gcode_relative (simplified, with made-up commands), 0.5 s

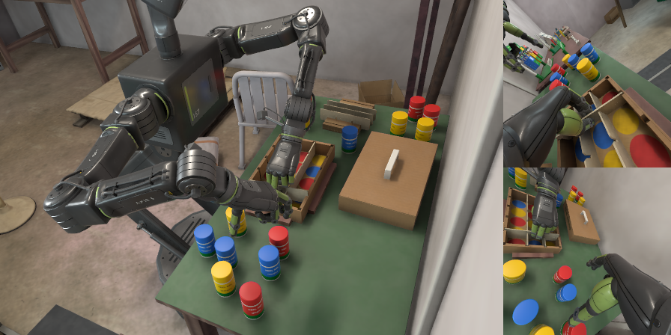R 452 -361 182, 0 0 -100, 65 76 0, 96, tips 15 -12 123, 24 105 124, 6 106 125, -10 40 67, -22 39 60. L 386 -125 43, 0 -9 -100, 4 100 -9, 0, tips 15 -41 124, 23 -54 125, 7 -53 125, -10 -43 56, -22 -42 51. Base. Camera 750 -857 821, -39 65 -65, 89 44 -10

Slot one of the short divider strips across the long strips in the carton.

T2 G91 G1 X-0.4 Y0.3 Z-7.8
T2 M100 (thumb) -1.6 20.3 8.0
T2 M100 (index) 1.8 -8.7 3.5
T2 M100 (middle) 2.0 -11.4 5.8
